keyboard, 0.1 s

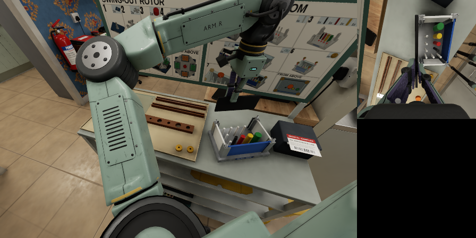R 187 290 377, -1 100 1, 10 1 -100, 5. Base. Head -23 47. Camera 1347, 0 73 68, 100 0 0

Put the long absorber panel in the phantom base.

> d3 f9 s3 x5
